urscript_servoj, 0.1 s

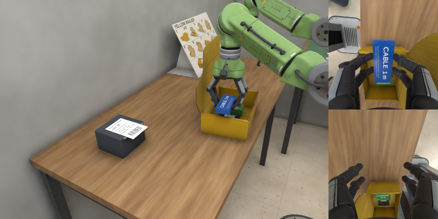R joints 21 -15 81 47 119 149 -85, 473 -352 150, 0 0 -100, -100 -5 0, 93, tips 18 -55 147, 18 55 147, -18 54 147, -18 -55 146. L joints -27 -14 72 54 119 148 -31, 455 13 126, 0 1 -100, 100 5 0, 40, tips 18 27 146, 18 -28 146, -18 -28 146, -18 28 146. Torso joints 688. Base. Camera 275 740 512, 43 -76 -48, -88 -47 -5
servoj([0.3740, -0.2587, 1.4105, 0.8218, 2.0823, 2.5951, -1.4878]) # right
rq_move(67) # right
set_thumb([0.018, -0.055, 0.147]) # right
set_index([0.018, 0.055, 0.147]) # right
set_middle([-0.018, 0.054, 0.147]) # right
set_ring([-0.018, -0.055, 0.146]) # right
servoj([-0.4631, -0.2433, 1.2641, 0.9479, 2.0742, 2.5917, -0.5474]) # left
rq_move(175) # left
set_thumb([0.018, 0.027, 0.146]) # left
set_index([0.018, -0.028, 0.146]) # left
set_middle([-0.018, -0.028, 0.146]) # left
set_ring([-0.018, 0.028, 0.146]) # left
set_torso([0.688])
set_base([0.000, 0.000, 0.0000])

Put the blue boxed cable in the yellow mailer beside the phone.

servoj([0.3746, -0.2590, 1.4140, 0.8195, 2.0802, 2.5983, -1.4900]) # right
rq_move(66) # right
set_middle([-0.018, 0.055, 0.147]) # right
set_ring([-0.018, -0.054, 0.146]) # right
servoj([-0.5684, -0.0781, 1.1456, 0.8944, 2.1047, 2.5636, -0.4160]) # left
rq_move(205) # left
set_thumb([0.018, 0.018, 0.144]) # left
set_index([0.018, -0.014, 0.143]) # left
set_middle([-0.018, -0.014, 0.143]) # left
set_ring([-0.018, 0.014, 0.143]) # left
set_torso([0.687])
